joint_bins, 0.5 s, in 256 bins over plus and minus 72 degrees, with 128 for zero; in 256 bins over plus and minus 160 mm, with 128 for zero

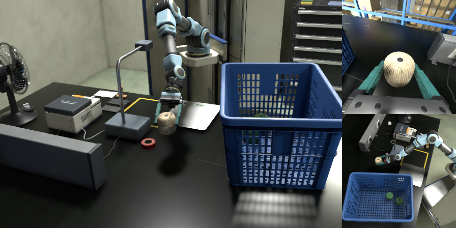R joints 53 54 29 88 24 -23 135, 841 -577 163, 74 -47 -48, -53 -85 1, 72. Torso joints 631. Camera 2062 -988 841, -84 30 -45, 36 93 -5

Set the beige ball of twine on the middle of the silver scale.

153 114 151 171 103 112 138 197 128
